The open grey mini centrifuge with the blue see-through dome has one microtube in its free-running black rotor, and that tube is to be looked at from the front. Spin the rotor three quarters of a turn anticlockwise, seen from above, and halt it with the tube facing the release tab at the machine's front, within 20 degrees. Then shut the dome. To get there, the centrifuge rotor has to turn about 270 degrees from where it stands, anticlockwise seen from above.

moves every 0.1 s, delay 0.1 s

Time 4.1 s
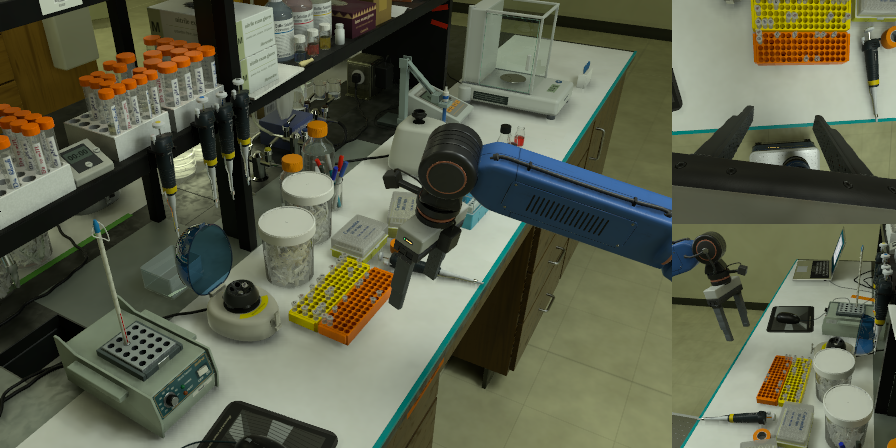C533 R529679476486597519568496574090

R429493508508509509500
R430495509509509509500
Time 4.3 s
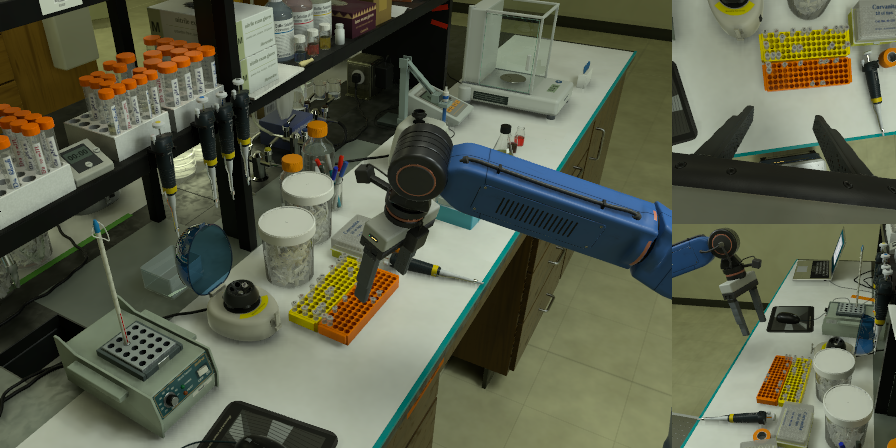C533 R512677478481595526574496568090

R430499510508508509500
R430502510508508508500
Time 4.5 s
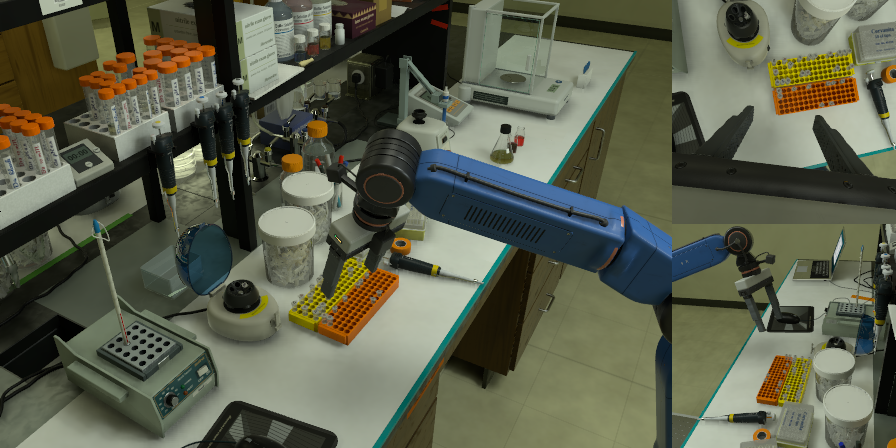C533 R501676480479593531577496564090

R431504511508508508500
R431507512507507507500
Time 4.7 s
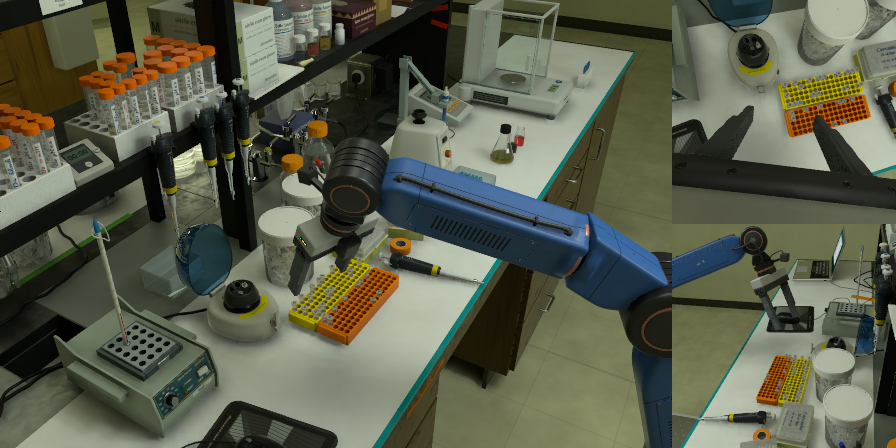C533 R484677482476589538581497558090

R438508512506506507500
R447509512505504505500
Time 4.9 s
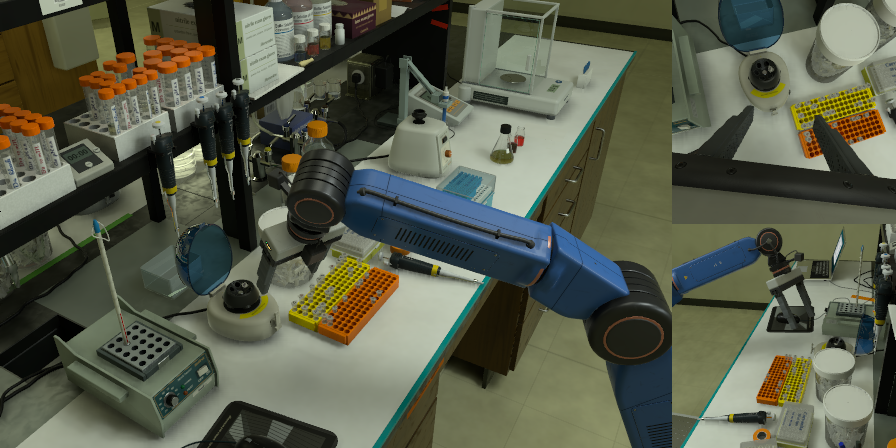C533 R474679484474587541583498555090

R463506510504503504500
R477505508
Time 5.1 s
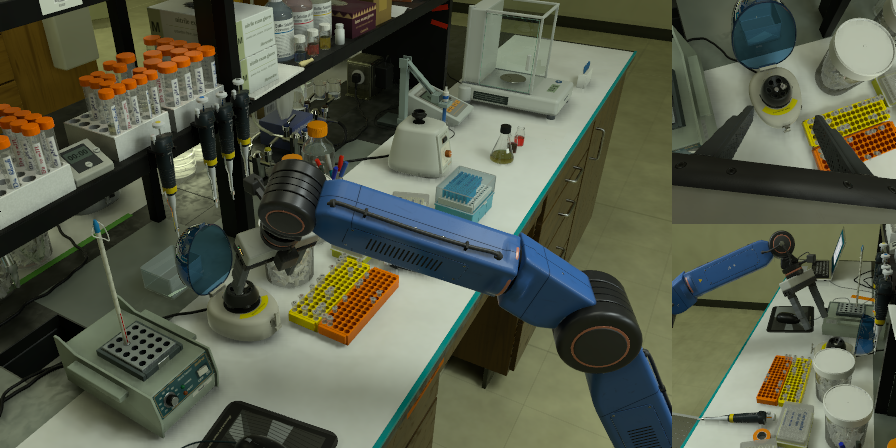C533 R464681486473585545585499553090

R489501505502501502500
R495500503
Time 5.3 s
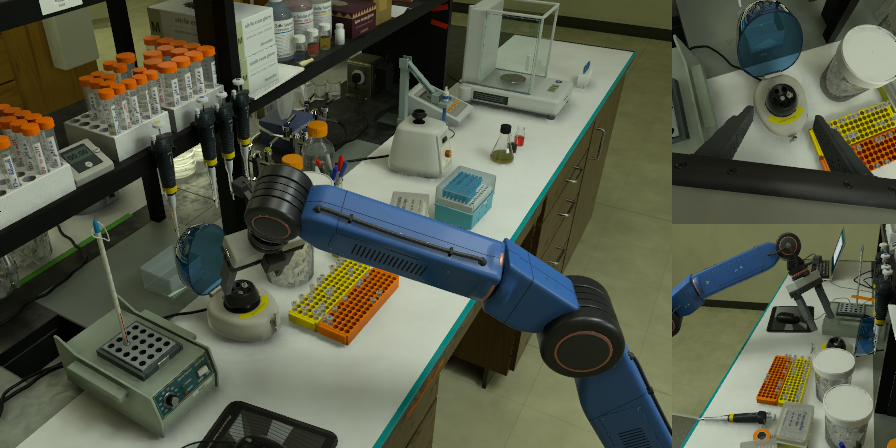C533 R459682488473584546586499552090

hold
hold
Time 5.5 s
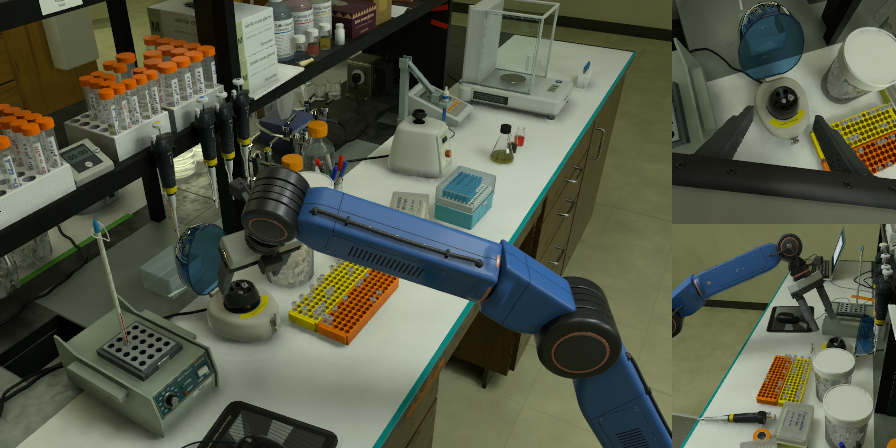C533 R459682488472584547586500551090

hold
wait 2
R501497500
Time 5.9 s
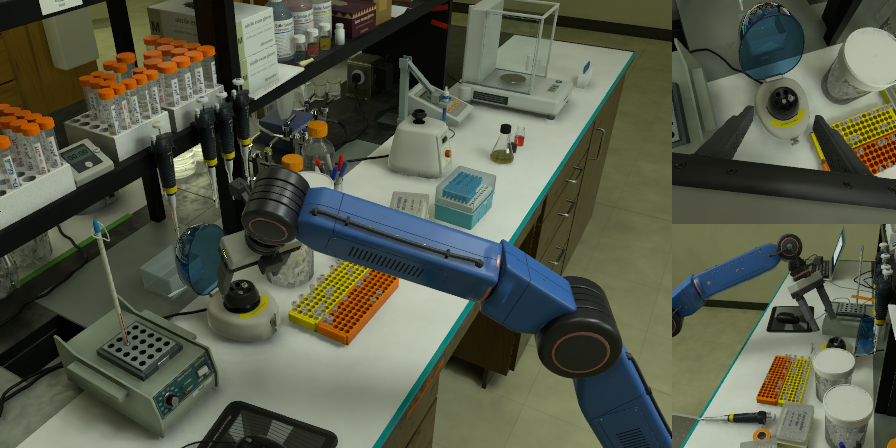C533 R459682488472584547586500552090

R502496500
hold
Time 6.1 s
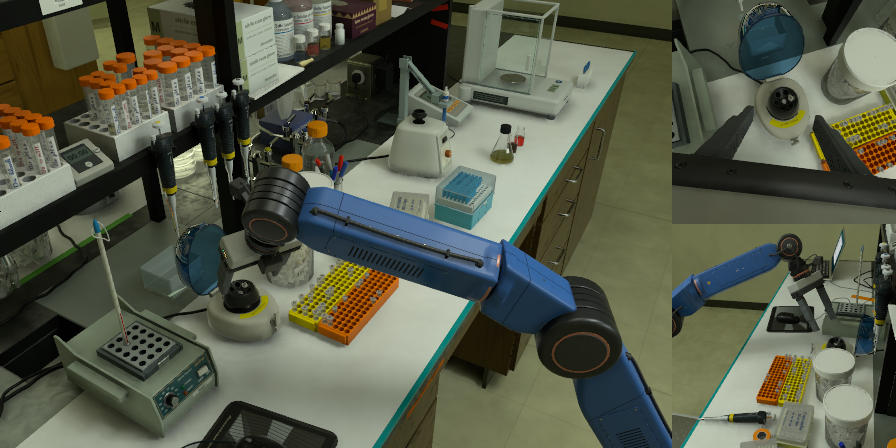C533 R459682488472584547586500552090

hold
hold
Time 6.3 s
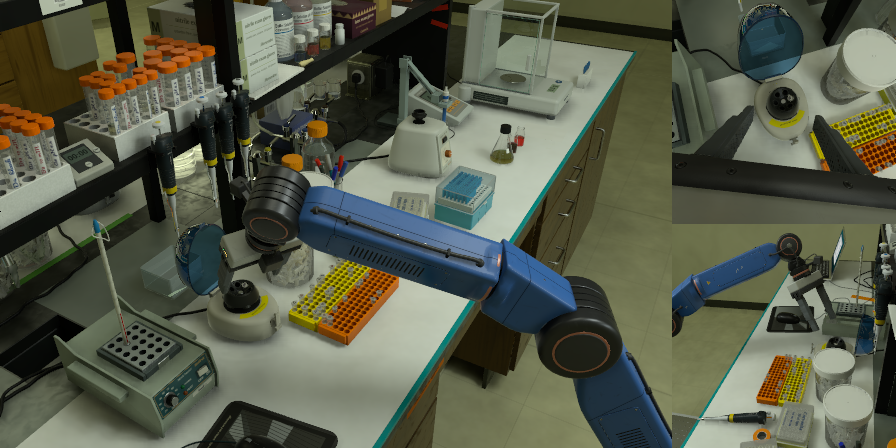C533 R459682488472584547586500551090

R498499502500501500500
R495501504500504500496
R491506508501508500500
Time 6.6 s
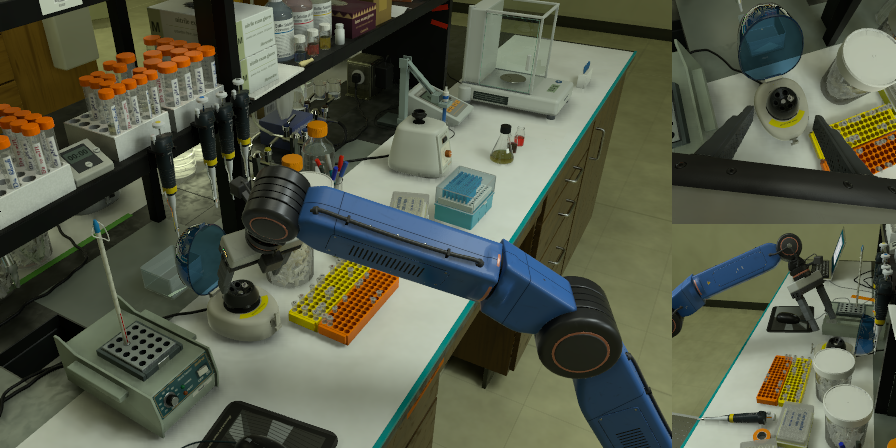C533 R459682488472584547586500551090

R490509511501513501491
R491511512502516501500
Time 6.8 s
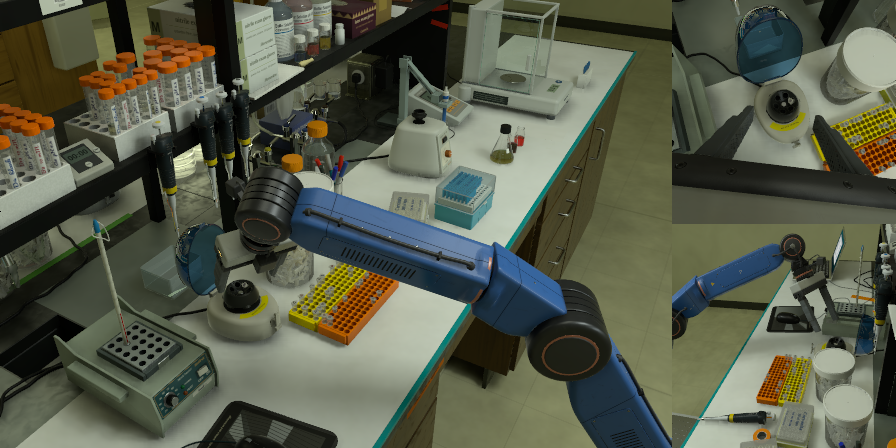C533 R457683490475584548588500547090

R494512512502518500485
R496513511502518500500
